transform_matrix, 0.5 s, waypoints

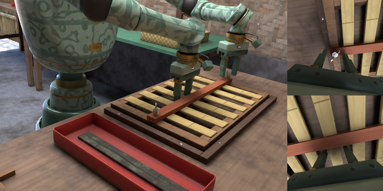R 499 69 29, 1 0 -100, 1 -100 0, 52. L 536 330 68, 0 0 -100, -36 -93 0, 52. Base. Camera 919 -671 392, -57 72 -40, 77 64 7
right matrix: 1.000 0.006 0.008 0.499 0.006 -1.000 -0.003 0.069 0.008 0.003 -1.000 0.029; gripper: 0.052
left matrix: 0.933 -0.359 -0.001 0.536 -0.359 -0.933 -0.001 0.330 0.000 0.001 -1.000 0.068; gripper: 0.052
base: 0.000 0.000 0.000

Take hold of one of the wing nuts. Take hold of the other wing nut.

right matrix: 0.992 0.127 -0.004 0.502 0.127 -0.992 -0.003 0.056 -0.004 0.002 -1.000 0.084
left matrix: 0.997 0.080 -0.003 0.536 0.080 -0.997 0.007 0.330 -0.003 -0.007 -1.000 0.068
